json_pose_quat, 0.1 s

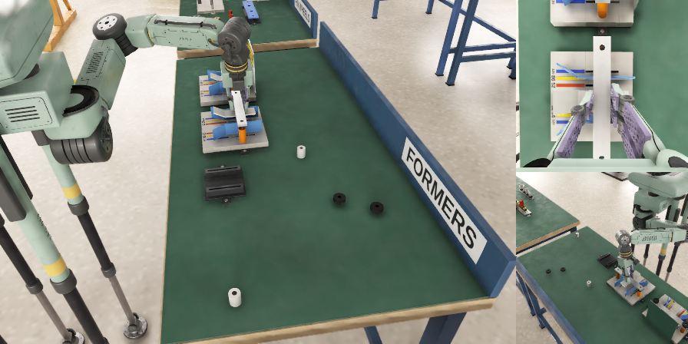R 627 223 95, 3 31 -95, 100 -8 0, 26. Base. Camera 478 -838 687, 14 77 -63, 98 -21 -4
{"arm": {"position": [0.627, 0.223, 0.095], "rotation": [0.104, -0.725, -0.671, -0.115], "gripper": 0.026}, "base": [0.000, 0.000, 0.000]}

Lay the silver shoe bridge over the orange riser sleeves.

{"arm": {"position": [0.627, 0.223, 0.091], "gripper": 0.000}}
